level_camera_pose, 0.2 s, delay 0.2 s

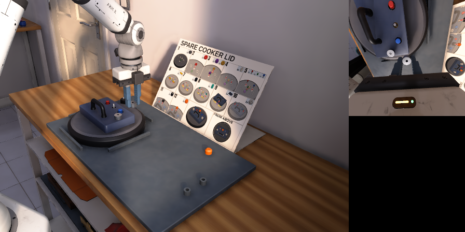R -124 426 859, 0 100 0, 77 0 63, 24. Base. Camera 557, 1 48 87, 100 -3 0
R469606465500600500577500563024 B500500500

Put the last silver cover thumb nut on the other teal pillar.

R447603478499600500515500599000
